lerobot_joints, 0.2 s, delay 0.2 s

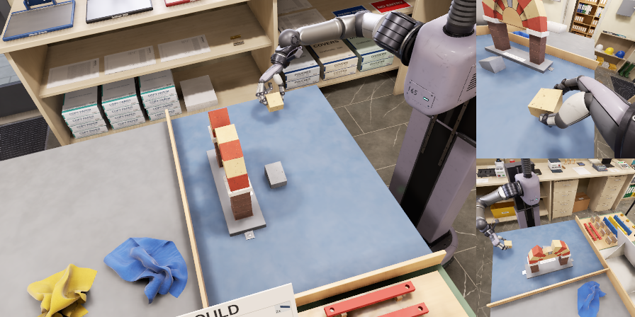R joints 127 128 55 121 -87 -53 20, 372 -344 74, 16 58 -80, 96 -26 0, 43, tips 12 12 104, 20 67 105, 6 67 105, -8 35 48. Torso joints 750. Base. Camera 898 499 868, -27 -63 -73, -86 49 -10
{"j1.pos": 127.2, "j2.pos": 127.6, "j3.pos": 55.3, "j4.pos": 120.9, "j5.pos": -86.9, "j6.pos": -52.9, "j7.pos": 20.3, "grip.pos": 53, "thumb_x.pos": 11.7, "thumb_y.pos": 11.7, "thumb_z.pos": 104.3, "index_x.pos": 20.2, "index_y.pos": 66.7, "index_z.pos": 105.5, "middle_x.pos": 5.8, "middle_y.pos": 67.0, "middle_z.pos": 105.4, "ring_x.pos": -8.2, "ring_y.pos": 34.7, "ring_z.pos": 47.9, "t1.pos": 750.0, "forward.pos": 0.0, "left.pos": 0.0, "turn_left.pos": 0.0}

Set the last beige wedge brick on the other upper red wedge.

{"j1.pos": 131.4, "j2.pos": 101.8, "j3.pos": 64.1, "j4.pos": 123.6, "j5.pos": -97.9, "j6.pos": -65.5, "j7.pos": 47.9, "grip.pos": 35, "thumb_x.pos": 14.4, "thumb_y.pos": 33.8, "thumb_z.pos": 100.2, "index_x.pos": 19.1, "index_y.pos": 55.8, "index_z.pos": 104.1, "middle_x.pos": 5.4, "middle_y.pos": 55.7, "middle_z.pos": 102.9, "ring_x.pos": -8.2, "ring_y.pos": 35.7, "ring_z.pos": 46.9, "t1.pos": 751.8, "forward.pos": 0.0, "left.pos": 0.2, "turn_left.pos": 0.0}
